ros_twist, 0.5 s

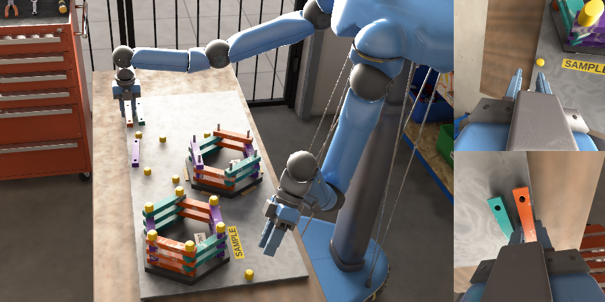R 733 -260 907, 0 0 -100, 100 1 0, 28. L 425 516 995, 41 36 -84, 1 -92 -39, 32. Base. Camera 743 1385 2020, -18 -76 -62, -98 19 4

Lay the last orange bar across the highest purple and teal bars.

right_twist: {linear: {x: 0.001, y: 0.000, z: 0.001}, angular: {x: 0.00, y: 0.00, z: 0.00}}
right_gripper: {position: 0.000}
left_twist: {linear: {x: 0.000, y: 0.000, z: 0.000}, angular: {x: 0.00, y: 0.00, z: 0.00}}
left_gripper: {position: 0.032}
cmd_vel: {linear: {x: 0.000, y: 0.000}, angular: {z: 0.000}}
